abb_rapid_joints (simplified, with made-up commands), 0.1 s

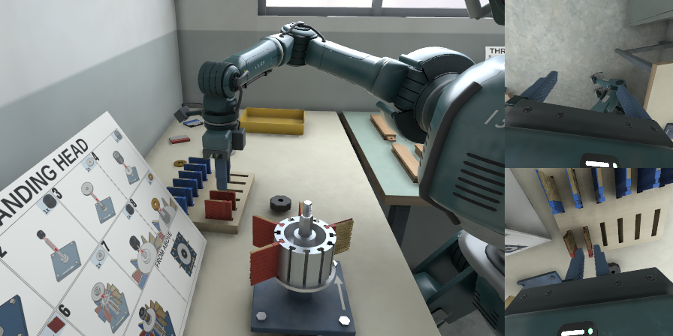R joints 109 49 -107 105 -79 85 -111, 452 -222 90, -1 -1 -100, -27 -96 1, 19. L joints 140 25 66 116 50 70 94, -4 561 175, -1 0 -100, 84 -54 -1, 110. Torso joints 283. Base. Camera 472 428 449, -11 -88 -45, -99 12 0
T_ROB_R: MoveAbsJ [108.7,48.7,-106.9,104.6,-78.8,85.1,-110.8], v10, fine, tool0;
T_ROB_R: g_MoveTo 19.0;
T_ROB_L: MoveAbsJ [139.9,25.2,66.4,115.9,49.8,69.7,94.0], v10, fine, tool0;
T_ROB_L: g_MoveTo 110.0;
Set_torso [283.3];
Set_base [0.0,0.0,0.0];

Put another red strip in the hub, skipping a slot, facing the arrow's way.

T_ROB_R: MoveAbsJ [107.8,48.7,-107.2,104.7,-79.6,84.3,-110.7], v40, fine, tool0;
T_ROB_L: MoveAbsJ [139.9,25.1,66.4,115.9,49.8,69.7,94.0], v10, fine, tool0;
Set_base [-0.1,0.0,0.0];
